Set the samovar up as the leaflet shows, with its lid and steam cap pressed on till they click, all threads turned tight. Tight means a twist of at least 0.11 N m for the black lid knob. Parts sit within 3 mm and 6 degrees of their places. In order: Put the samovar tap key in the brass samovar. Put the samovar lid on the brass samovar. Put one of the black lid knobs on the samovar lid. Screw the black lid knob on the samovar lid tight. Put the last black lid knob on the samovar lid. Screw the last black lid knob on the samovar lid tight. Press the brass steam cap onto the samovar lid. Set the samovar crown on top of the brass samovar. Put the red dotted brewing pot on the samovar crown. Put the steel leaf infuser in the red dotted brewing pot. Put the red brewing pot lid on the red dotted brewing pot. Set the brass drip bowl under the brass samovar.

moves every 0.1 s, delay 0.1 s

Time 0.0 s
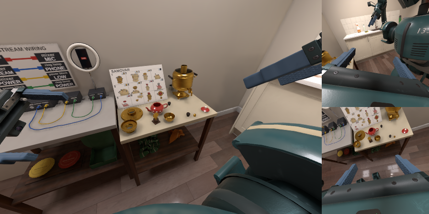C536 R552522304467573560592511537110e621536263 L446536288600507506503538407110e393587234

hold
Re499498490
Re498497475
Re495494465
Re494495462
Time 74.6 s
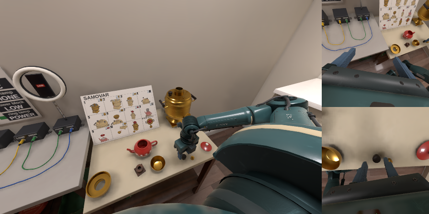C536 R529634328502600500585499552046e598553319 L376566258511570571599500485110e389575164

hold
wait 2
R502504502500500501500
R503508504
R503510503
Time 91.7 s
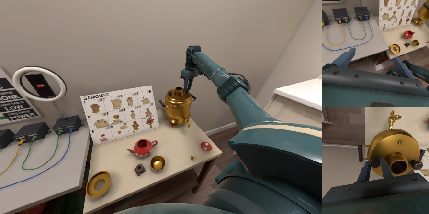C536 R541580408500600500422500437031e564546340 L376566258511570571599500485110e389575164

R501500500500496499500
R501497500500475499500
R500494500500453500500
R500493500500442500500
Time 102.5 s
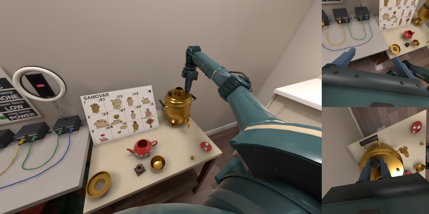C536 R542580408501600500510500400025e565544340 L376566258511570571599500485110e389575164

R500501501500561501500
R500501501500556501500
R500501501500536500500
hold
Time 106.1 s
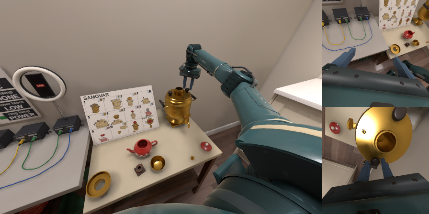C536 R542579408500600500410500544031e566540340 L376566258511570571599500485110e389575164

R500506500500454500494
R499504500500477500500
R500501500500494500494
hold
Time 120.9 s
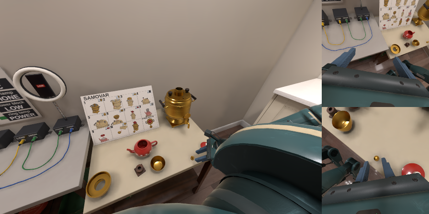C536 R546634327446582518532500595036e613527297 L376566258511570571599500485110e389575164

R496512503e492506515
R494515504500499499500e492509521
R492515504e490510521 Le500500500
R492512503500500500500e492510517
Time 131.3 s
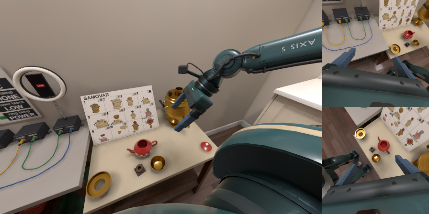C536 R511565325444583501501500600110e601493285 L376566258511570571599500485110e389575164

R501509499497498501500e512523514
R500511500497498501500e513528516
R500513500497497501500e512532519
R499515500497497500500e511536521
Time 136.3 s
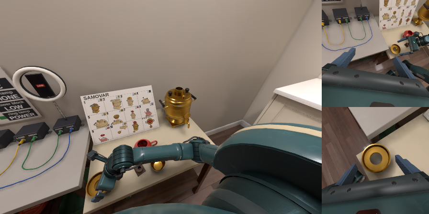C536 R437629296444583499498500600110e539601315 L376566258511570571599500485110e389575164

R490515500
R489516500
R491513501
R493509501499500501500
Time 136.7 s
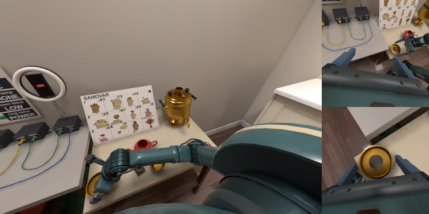C536 R433635296444583499497500600110e536603314 L376566258511570571599500485110e389575164

hold
hold
hold
R500500500500500500496
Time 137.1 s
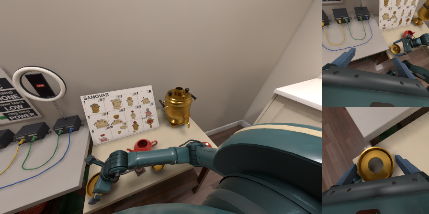C536 R432637296443582498497500600110e535603313 L376566258511570571599500485110e389575164

hold
R500500500500500500496
hold
R500500500500500500496
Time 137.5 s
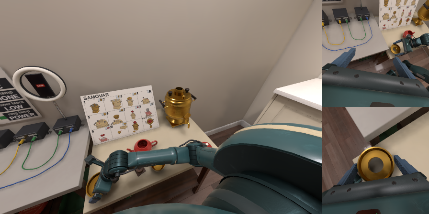C536 R432637296443582498497500600104e535603313 L376566258511570571599500485110e389575164

hold
R500500500500500500496
hold
R500500500501500500496
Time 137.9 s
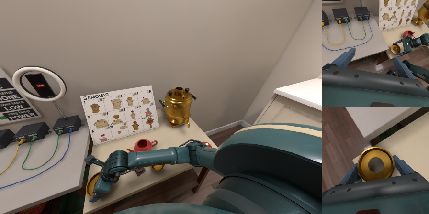C536 R432637296443582498497500600096e535603313 L376566258511570571599500485110e389575164

hold
hold
hold
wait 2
R501490500
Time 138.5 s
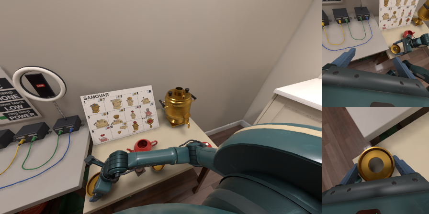C536 R432637296443582499497500600095e535603313 L376566258511570571599500485110e389575164

R502478502500501500500
R509471512500504500500
R518469522500507500500
R526469530499509500500
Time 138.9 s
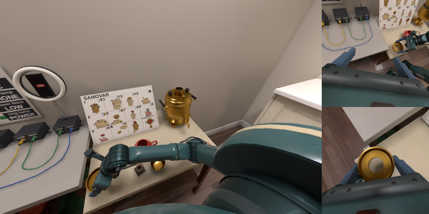C536 R434628299443582501501500600095e536601315 L376566258511570571599500485110e389575164

R529470534500511500500
R531471536500512500500
R531471537500512500500
R531470537500512500500
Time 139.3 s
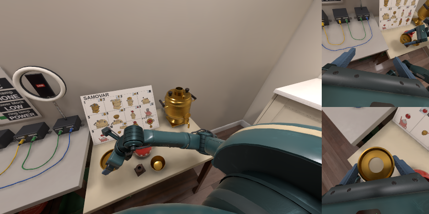C536 R447615314444582510518500598095e546596321 L376566258511570571599500485110e389575164

R531470537500512500500
R531470537500512499500
R531471537500511499500
R531471536500511500500
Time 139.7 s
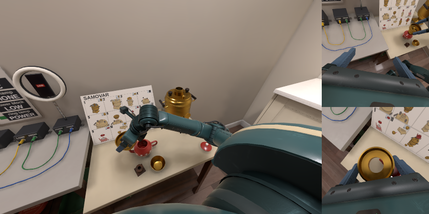C536 R460602330447582519535500594095e556589326 L376566258511570571599500485110e389575164

R531470536500512500500
R532470537500512500500
R532470537500512500500
R531471536501512500500
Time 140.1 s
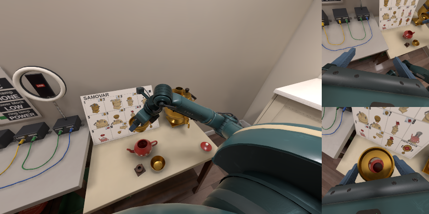C536 R474589346451582528550501586095e566581329 L376566258511570571599500485110e389575164

R531470536501512500500
R532471537500512500500
R532472537500512500500
R533474537500512499500
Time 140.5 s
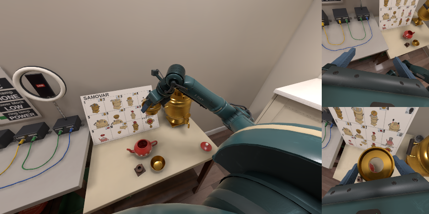C536 R487576362456582537565501576095e573572330 L376566258511570571599500485110e389575164

R534476539500513499500
R535480540500513500500
R536484541501513500500
R537487542501514500500
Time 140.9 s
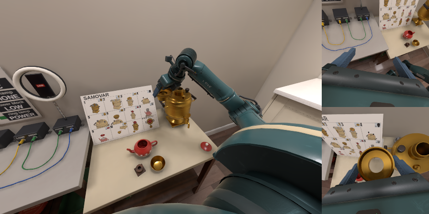C536 R502567379464583544578500562095e578565331 L376566258511570571599500485110e389575164

R537489541500514500500
R537491541500514500500e502494501
R535492539501513500500e499495502
R529495533501511500500
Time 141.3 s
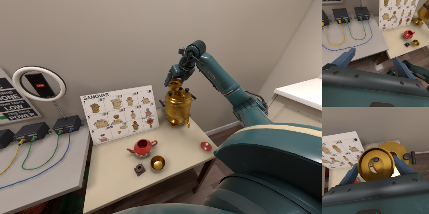C536 R518563396474583550589500545095e580561331 L376566258511570571599500485110e389575164

R522498525501508500500
R512504514501505500500
R504508505
R500507501
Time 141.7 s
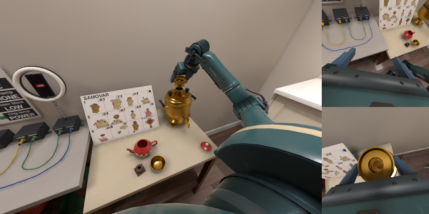C536 R526563405479582553593500536095e580560331 L376566258511570571599500485110e389575164

R500504500
hold
hold
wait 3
R500503499
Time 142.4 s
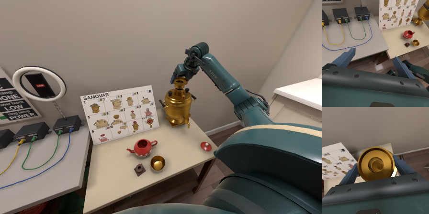C536 R526565405479582553593500536095e581561331 L376566258511570571599500485110e389575164

R500506498
R501508499
R501509499
R500510500
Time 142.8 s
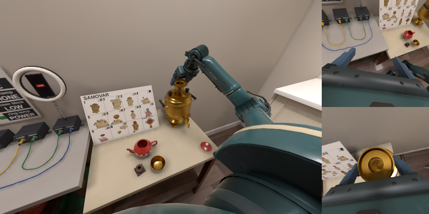C536 R527568405479582553593500536095e582561330 L376566258511570571599500485110e389575164

R500510500
R500507500
R500505499
hold
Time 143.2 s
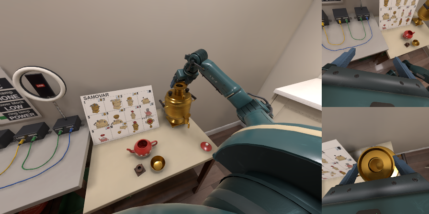C536 R527571405479582553593500536095e584563329 L376566258511570571599500485110e389575164

hold
R500501500499500500500
hold
hold
R500501500500500500510
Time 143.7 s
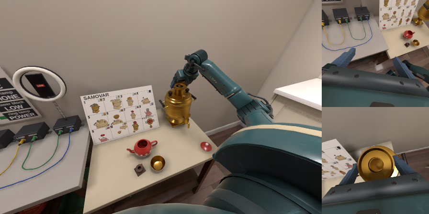C536 R527572405479582553593500536095e584563329 L376566258511570571599500485110e389575164

R500501500500500500509
hold
hold
R500498500
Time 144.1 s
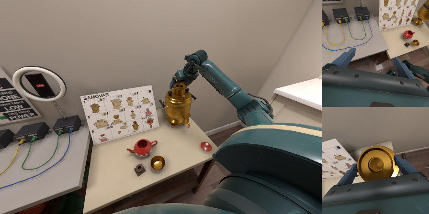C536 R527572405480582553593500536104e584563328 L376566258511570571599500485110e389575164

R502491496
R503484490500500500506
R504481484500499500500
R502483479500498500500
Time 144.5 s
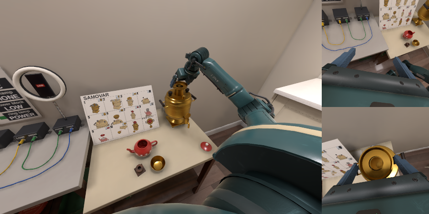C536 R527569403479582553593500536109e585561328 L376566258511570571599500485110e389575164

R497492471500495500500
R492502465500491500500
R489508463500490500500
R487511463499490499500
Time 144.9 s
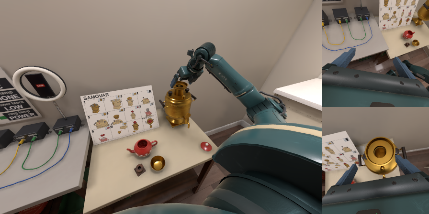C536 R526565391475582552590500543110e591559325 L376566258511570571599500485110e389575164

R484515462499489499500
R480520462500488500500e514498487
R474525465500488500500e506506493
R469530469499488500500e498514499
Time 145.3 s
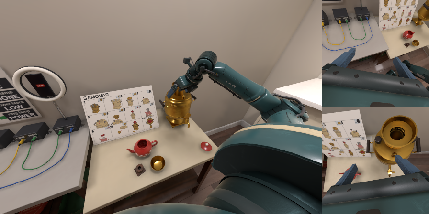C536 R519571375468582547582499557110e598557319 L376566258511570571599500485110e389575164

R466533473499487500500e490521503
R465534475500488500500
R465535476500488500500
R465535477500488500500
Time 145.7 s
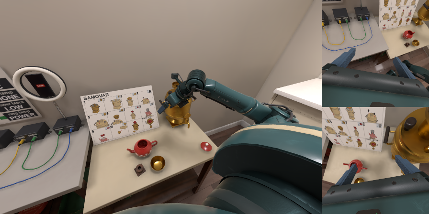C536 R505585363460582541571499571110e594565319 L376566258511570571599500485110e389575164

R465535476499489500500
R465534476499489500500
R465534476500488500500
R466534477500488500500
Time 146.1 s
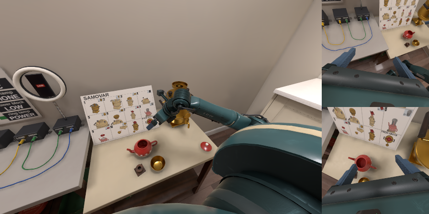C536 R490600352454583533558500582110e585577321 L376566258511570571599500485110e389575164

R467533478500489501500
R469532479500490501500
R478529484500493500500
R487525490500496500500
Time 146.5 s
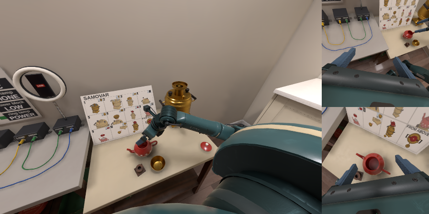C536 R476614342449582525543500590110e576588319 L376566258511570571599500485110e389575164

R495518496
R499512499
R500507500
R500504500
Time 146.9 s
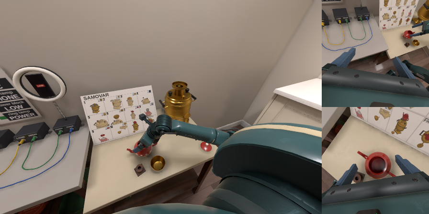C536 R473623340448583523540499592110e574592317 L376566258511570571599500485110e389575164

hold
hold
hold
R500506502
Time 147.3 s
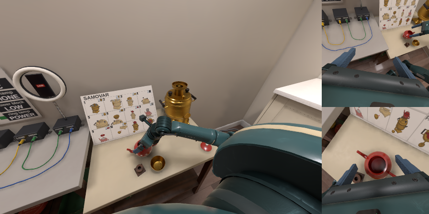C536 R473624340448582523540500592110e574592317 L376566258511570571599500485110e389575164

R499513503499501500500
R499519502
R500522500
R500522500
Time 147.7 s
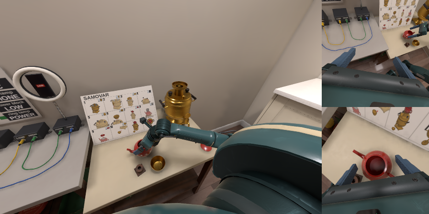C536 R472630341449583523541500591110e574593316 L376566258511570571599500485110e389575164

R500519500
R500514500
R500510500
R500505500
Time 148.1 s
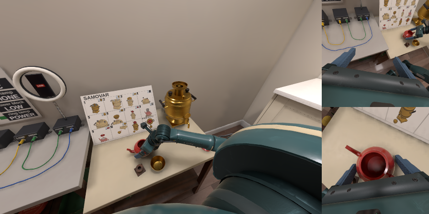C536 R472637340448583523540500591110e574595313 L376566258511570571599500485110e389575164

hold
hold
R500500500500500500494
hold
R500500500500500500494
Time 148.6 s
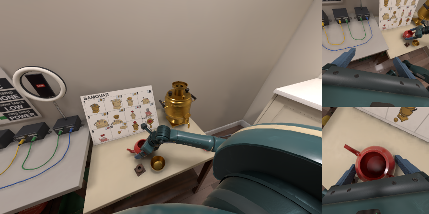C536 R472638340448583523540500591107e574596313 L376566258511570571599500485110e389575164

R500500500500500500494
R500500500500500500494
hold
hold
R500500500500500500494
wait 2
R500490500
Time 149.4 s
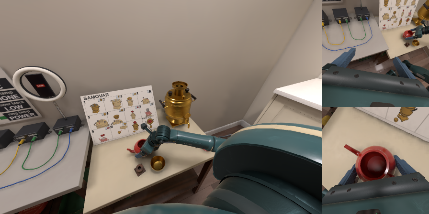C536 R472638340448583522540500591099e574596313 L376566258511570571599500485110e389575164

R502479501
R508469505501500500500
R515464509
R522461512
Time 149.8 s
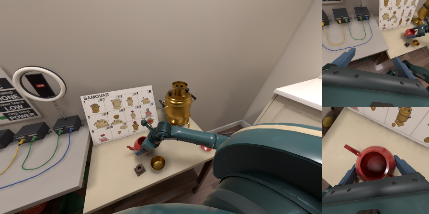C536 R474631341449583523541500591099e576593315 L376566258511570571599500485110e389575164

R526459515
R528459516
R529460517
R528460517
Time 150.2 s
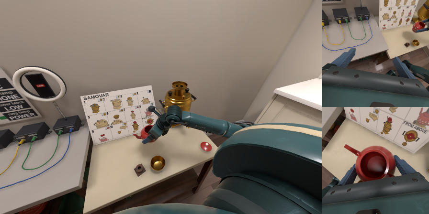C536 R484614347449583523541500591099e585581318 L376566258511570571599500485110e389575164

R528459517
R528459516
R529459517
R528460517
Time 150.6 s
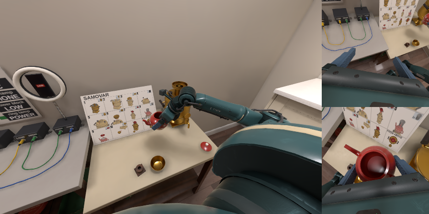C536 R497596355448583523541500591099e594567319 L376566258511570571599500485110e389575164

R528460517499500500500
R528460517
R529460517
R529460516
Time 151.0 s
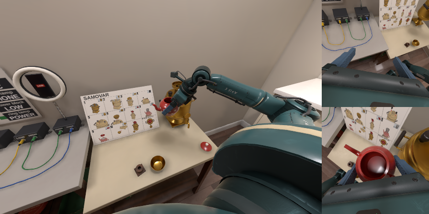C536 R509579362448583522541501591099e601553316 L376566258511570571599500485110e389575164

R528460517
R528463522
R529468528
R528478536
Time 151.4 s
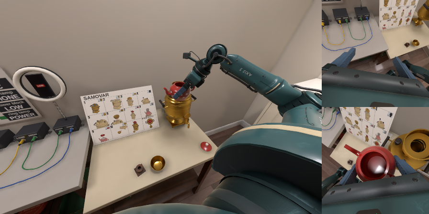C536 R521562370448583522541501591099e603548315 L376566258511570571599500485110e389575164

R525488542501500499500
R521497544
R518502543
R514504537500500500500
